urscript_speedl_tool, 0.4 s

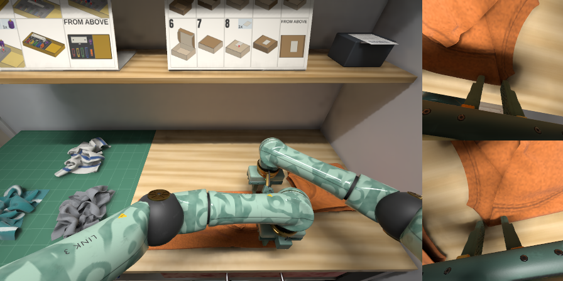R 181 592 360, 0 100 0, -100 0 0, 30. L 182 593 189, 0 100 0, 100 0 0, 30. Base. Head 0 43. Camera 1408, 0 68 73, 100 0 0

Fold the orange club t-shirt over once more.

speedl(in_tool([0.006, 0.010, 0.035, 0.00, 0.00, 0.00]), a=5) # right
rq_move(185) # right
speedl(in_tool([0.000, -0.002, 0.034, 0.00, 0.00, 0.00]), a=5) # left
rq_move(185) # left
set_base([0.000, 0.000, 0.000])
set_head([0.00, 0.00])
